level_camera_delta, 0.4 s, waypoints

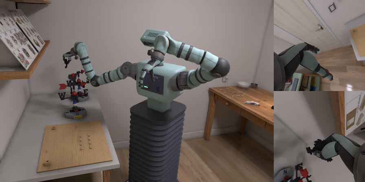R -550 395 1687, -19 90 40, -97 -23 3, 0, tips 14 32 104, 15 45 105, 4 43 105. L 60 306 960, 0 100 0, 63 0 78, 81, tips 13 10 103, 18 -89 104, 3 -90 105. Base. Camera 807, 1 34 94, 100 -4 0

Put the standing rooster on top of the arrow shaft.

R510510600500515494501t500523489i501485493m500492496 L500500500500500500500
